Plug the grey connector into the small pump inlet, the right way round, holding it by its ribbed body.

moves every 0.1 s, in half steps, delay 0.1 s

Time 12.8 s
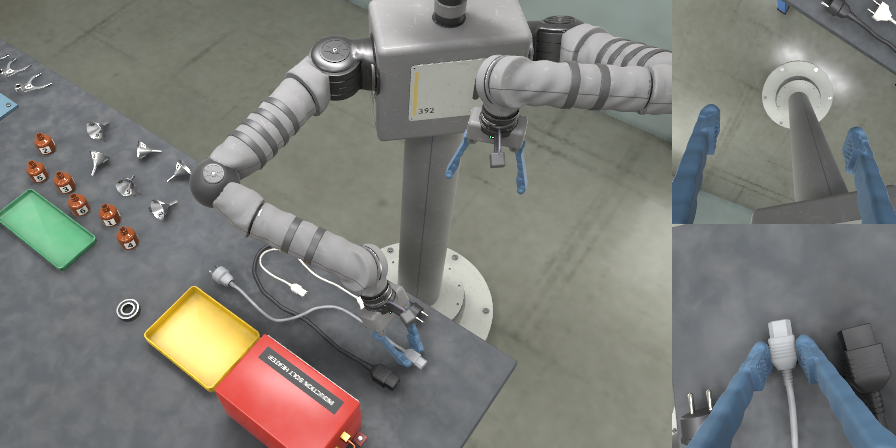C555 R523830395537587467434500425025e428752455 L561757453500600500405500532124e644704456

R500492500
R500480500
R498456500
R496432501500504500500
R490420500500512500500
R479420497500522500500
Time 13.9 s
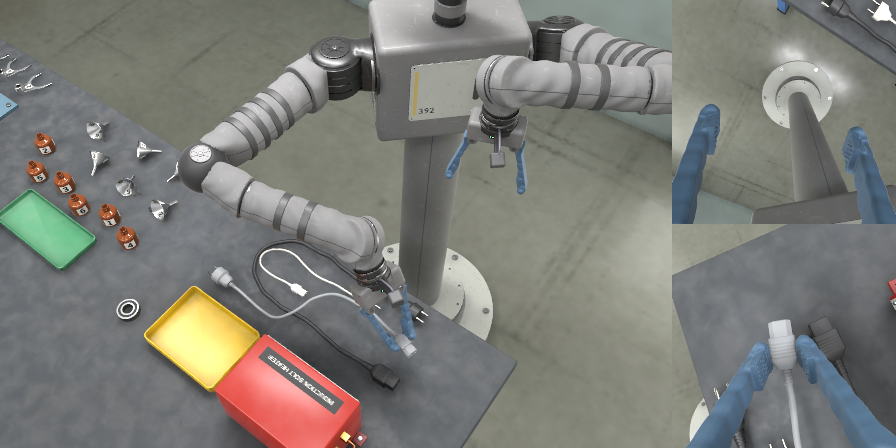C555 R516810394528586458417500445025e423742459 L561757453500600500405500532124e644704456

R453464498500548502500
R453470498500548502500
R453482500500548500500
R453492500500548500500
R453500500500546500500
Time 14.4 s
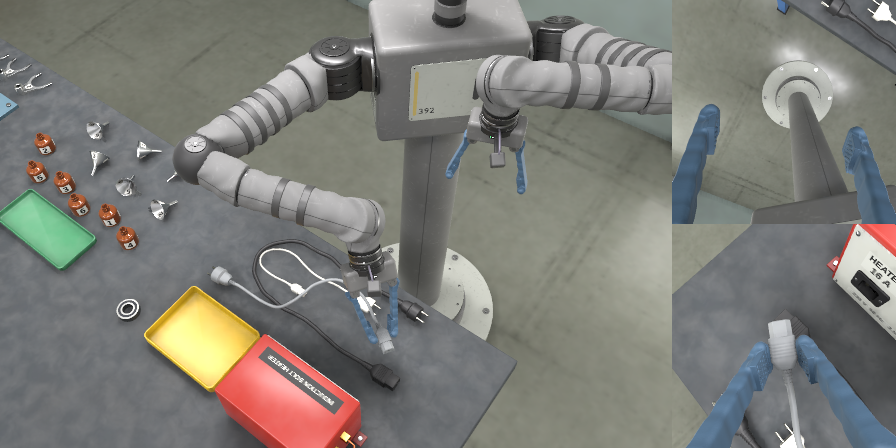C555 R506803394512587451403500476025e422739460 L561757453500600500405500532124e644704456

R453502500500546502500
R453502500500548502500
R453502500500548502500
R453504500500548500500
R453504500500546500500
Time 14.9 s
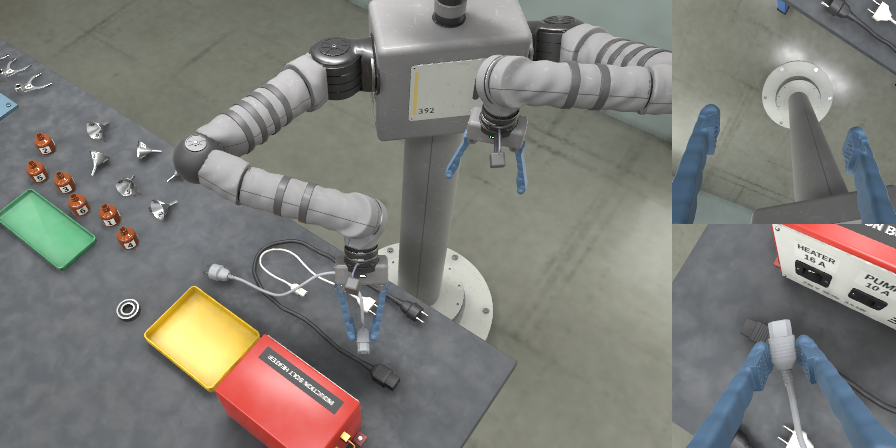C555 R496804394495587450401500510025e423738459 L561757453500600500405500532124e644704456

R454506502500548500500
R454512502500548502500
R454526502500548502500
R454542502500546502500
R456558501500544500500
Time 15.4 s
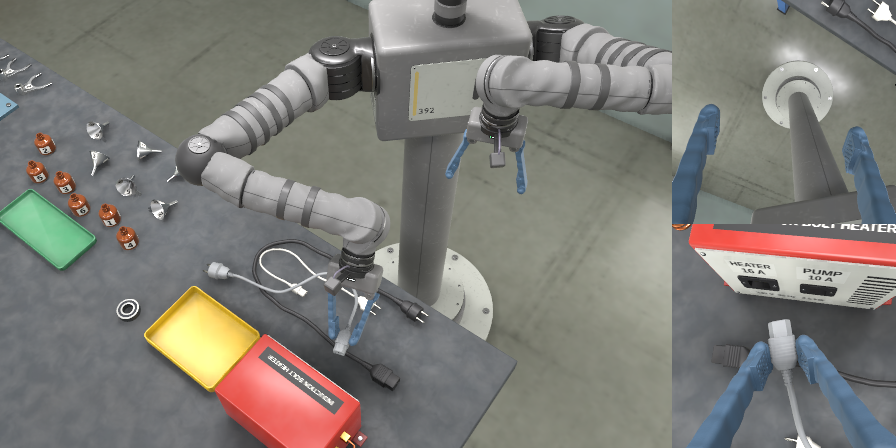C555 R487806395480587454408500540025e424738457 L561757453500600500405500532124e644704456

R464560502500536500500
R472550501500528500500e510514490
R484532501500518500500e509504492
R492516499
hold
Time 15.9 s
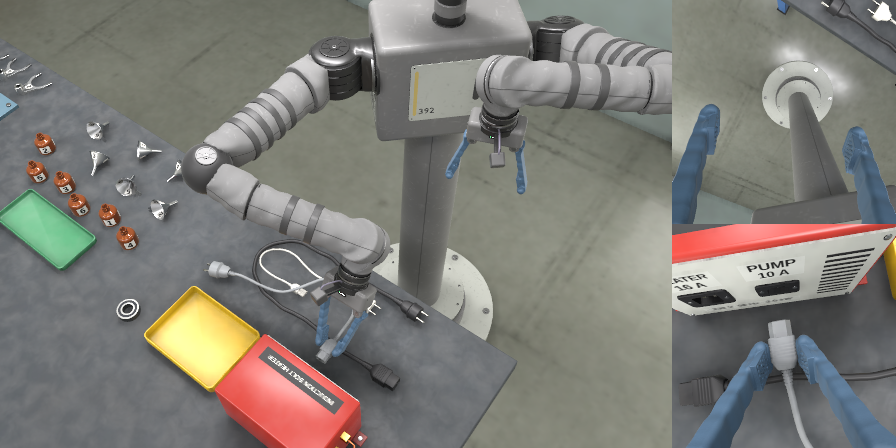C555 R480817395469587461422500562025e427741455 L561757453500600500405500532124e644704456

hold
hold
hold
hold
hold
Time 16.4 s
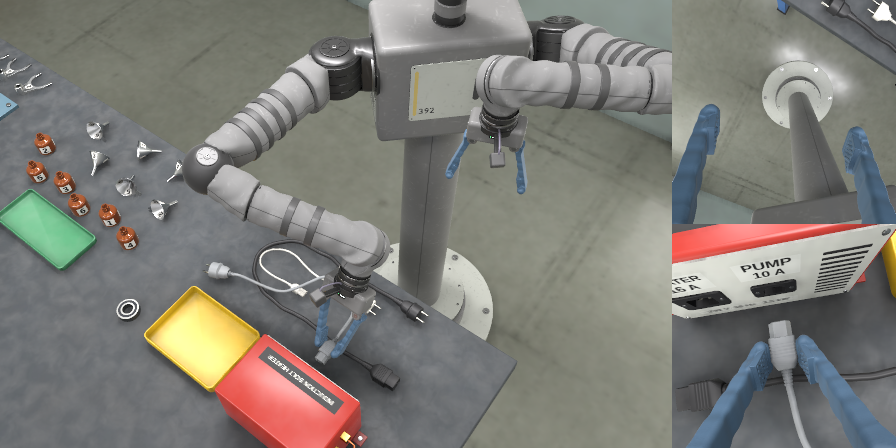C555 R480817395469587461422500563025e427741455 L561757453500600500405500532124e644704456

hold
R492500491496500503500
R487500482493502507500e507488495
R481498475490502510500e511482492
R481498475490502510500e512480490
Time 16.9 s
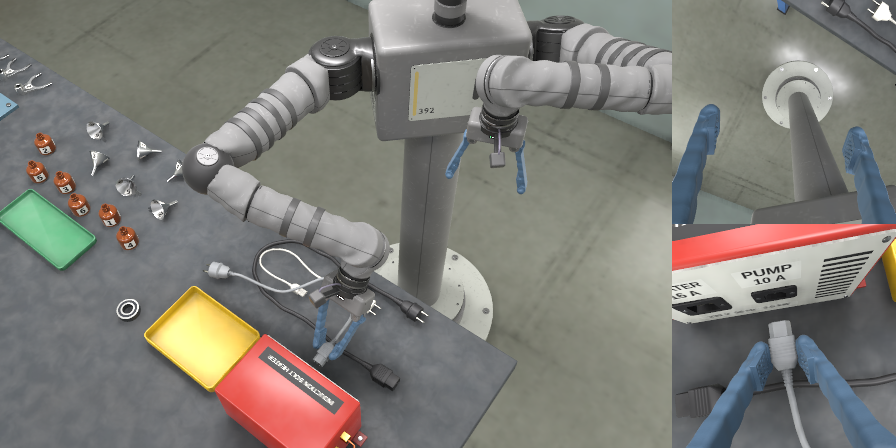C555 R478817393467585459422500563025e427741455 L561757453500600500405500532124e644704456

R484498480491502508500
hold
hold
hold
hold
R500500498
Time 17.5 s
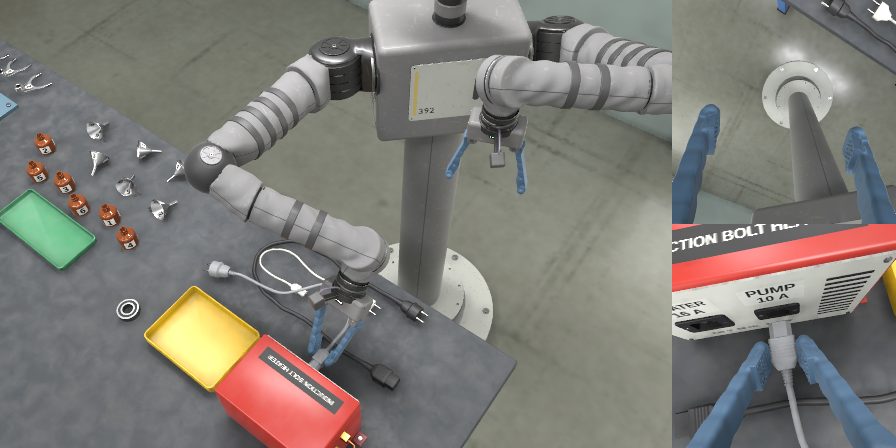C555 R476817390463582456423499564025e429738454 L561757453500600500405500532124e644704456

R498500498e502490500
R495500497e502484500
R495500495e504482499
R495500493
R494500491
R492500491
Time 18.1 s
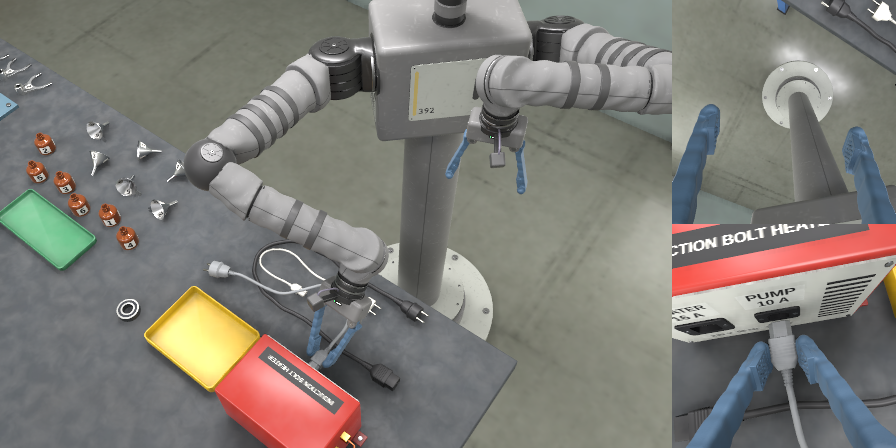C555 R475817389463581455423499563025e429736453 L561757453500600500405500532124e644704456

R492500491
R492500489
R492500489
hold
hold
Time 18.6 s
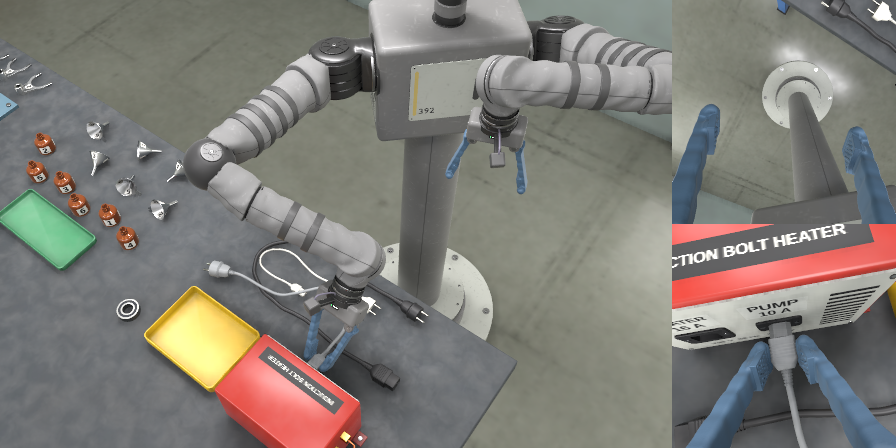C555 R474817387463582456423499564025e429736454 L561757453500600500405500532124e644704456

hold
R492500491
R487500484
R482500479
R481500475
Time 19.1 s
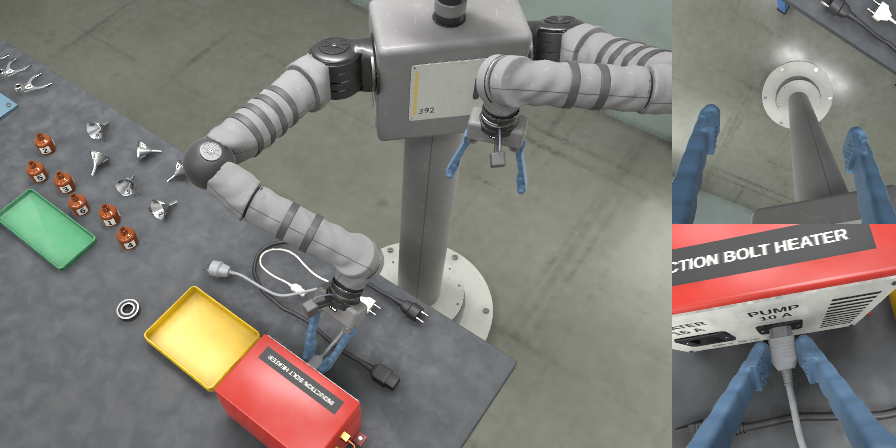C555 R473817386463582456423499563025e428736454 L561757454500600500405500532124e644704456

R482500479
R481500475
R479500473
R479500473
hold
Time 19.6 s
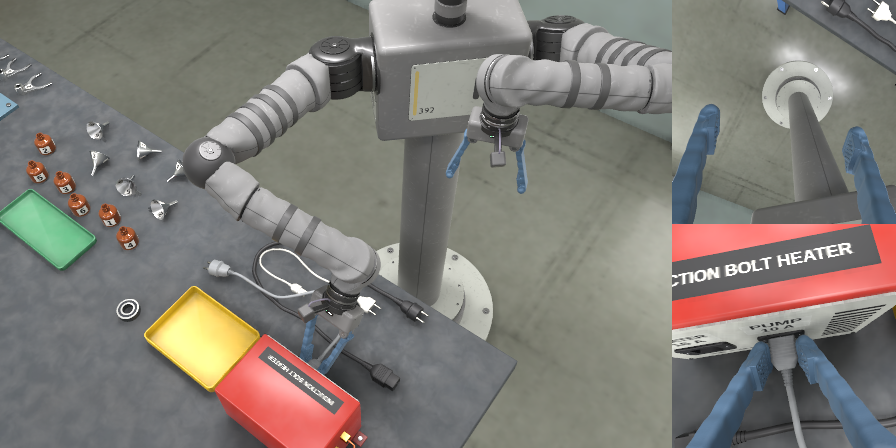C555 R472817384464583457423499563025e428736454 L561757454500600500405500532124e644704456

R482500479
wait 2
R489500486
R495500495
R500500500
R503500504
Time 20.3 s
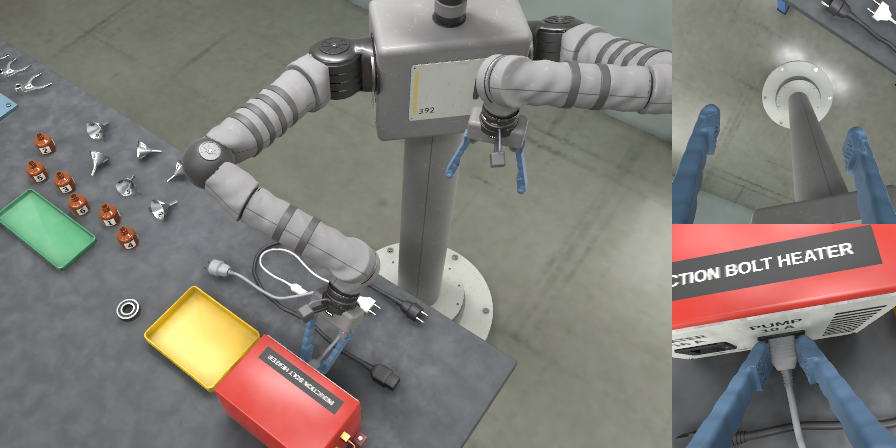C555 R472817384464582456422499563025e428736454 L561757453500600500405500532124e644704456

R503500506
hold
hold
hold
R503500506500500500536
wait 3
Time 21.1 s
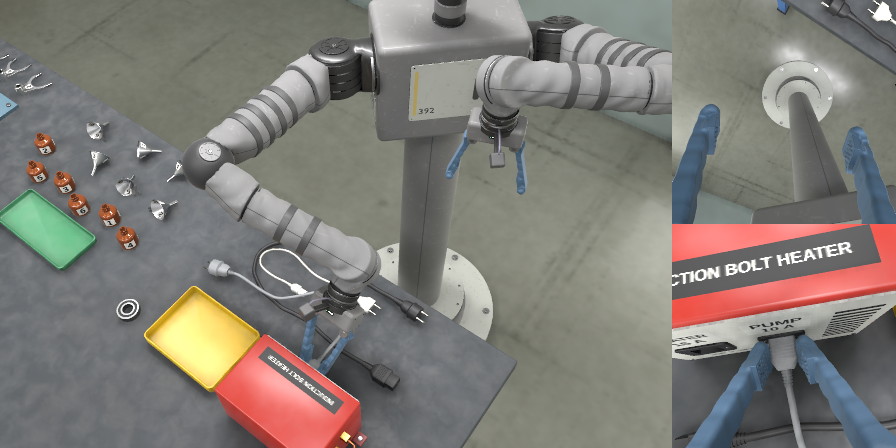C555 R472817385463582456423499563029e428736454 L561757453500600500405500532124e644704456

hold
hold
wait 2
R503488504
R508470511
R518440521
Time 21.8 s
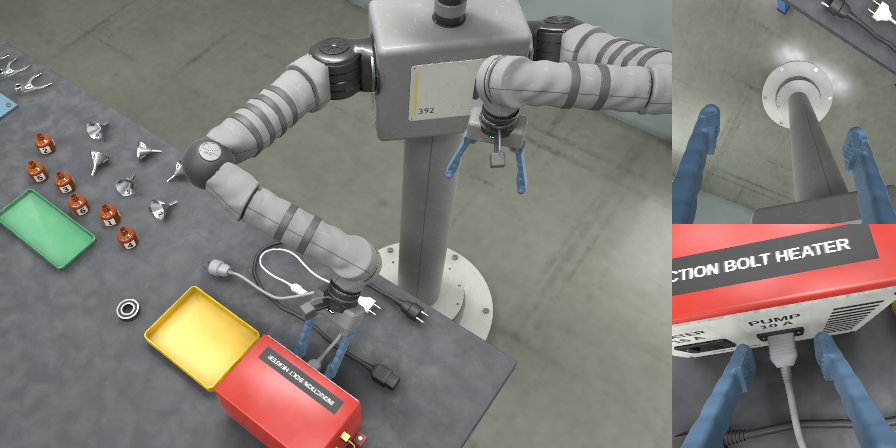C555 R472817385463582456423499563061e428736454 L561757453500600500405500532124e644704456

R526410534
R534390543
R536380547
R534388543
R526406536
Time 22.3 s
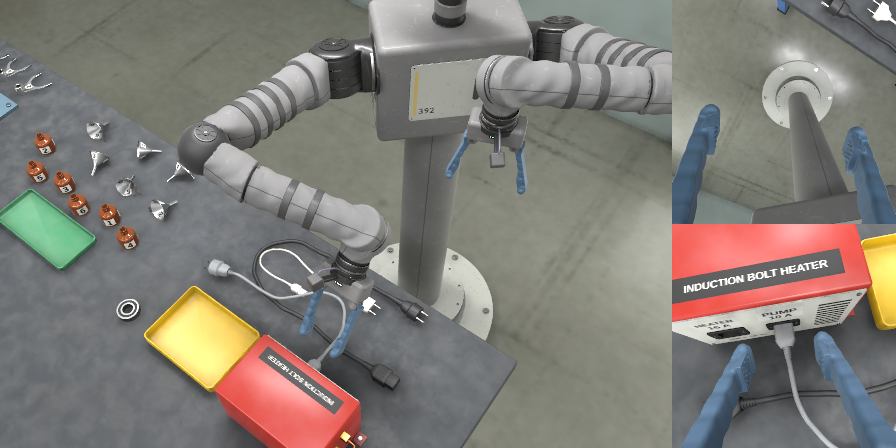C555 R478799392463581455422500563061e428726456 L561757453500600500405500532124e644704456

R519434527
R511464514
hold
hold
hold
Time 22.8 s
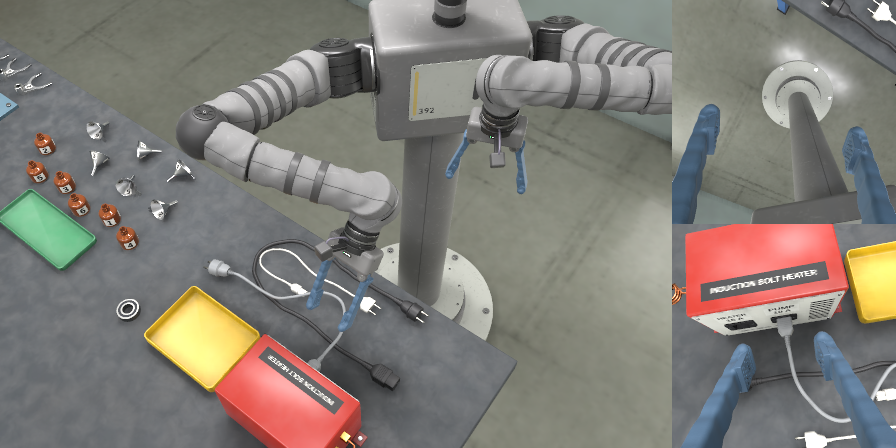C555 R482786397463581455422500563061e429718457 L561757453500600500405500532124e644704456

hold
hold
hold
hold
hold
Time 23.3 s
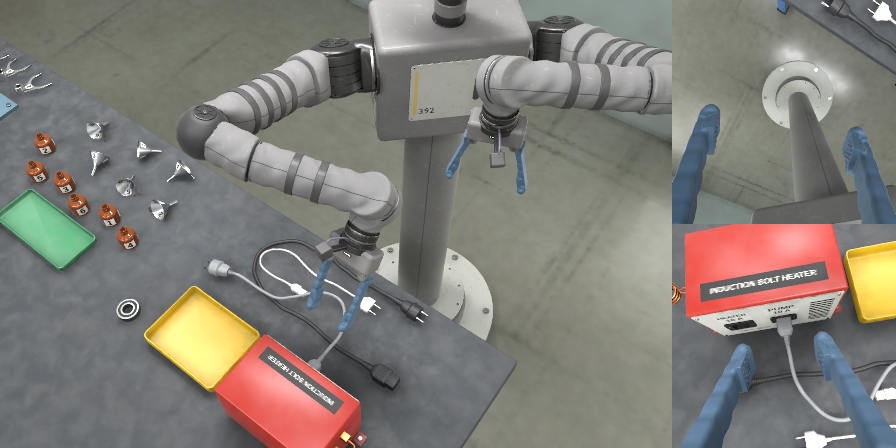C555 R482786397463582455423499563061e429718457 L561757453500600500405500532124e644704456

hold
hold
hold
hold
hold
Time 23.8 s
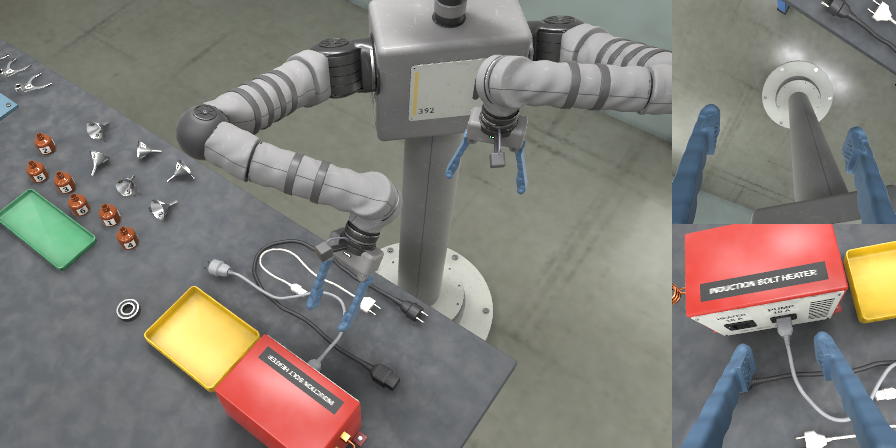C555 R481786397463582455423499563061e429718457 L561757453500600500405500532124e644704456

done
